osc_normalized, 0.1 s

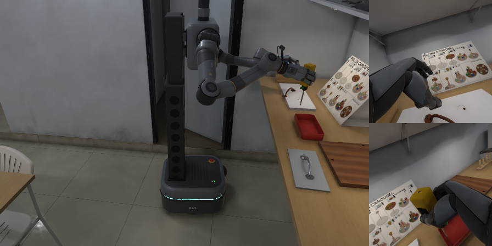R 559 -291 256, 72 49 -49, 57 -82 2, 36, tips 22 19 124, 26 71 124, 6 71 124, -15 69 121. L 611 71 167, 51 -45 -73, -83 -3 -56, 69, tips 17 -4 123, 27 -89 125, 6 -89 125, -13 -40 66. Base. Camera -16 -1586 702, -2 88 -48, 100 2 -1

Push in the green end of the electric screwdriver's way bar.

[0.054, 0.133, -0.004, -0.001, 0.000, 0.013, 0.56, 0.000, 0.000, 0.000, 0.000, 0.000, 0.000, 0.000, 0.000, 0.000, 0.000, 0.000, 0.000, 0.005, 0.013, 0.047, -0.141, 0.060, 0.055, -0.42, 0.000, 0.000, 0.000, 0.000, 0.000, 0.000, 0.000, 0.000, 0.000, 0.000, 0.000, 0.000, 0.000, 0.000, 0.000]
